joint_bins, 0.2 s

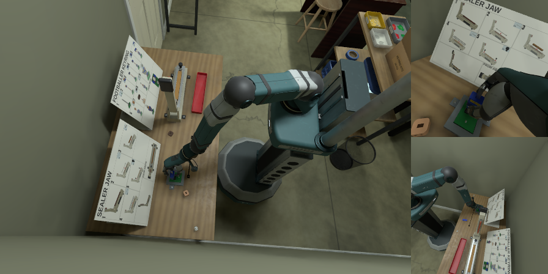R joints -31 64 102 -28 34, 545 329 890, -3 37 -93, 100 8 0, 20, tips 15 22 124, 15 72 126, 6 43 74. Torso joints 816. Base. Camera 422 592 1987, -1 -41 -91, -99 -15 7

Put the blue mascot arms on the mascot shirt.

129 118 135 133 125 78 128 123 128 128 133 128 128 128 128 128 128 128 128
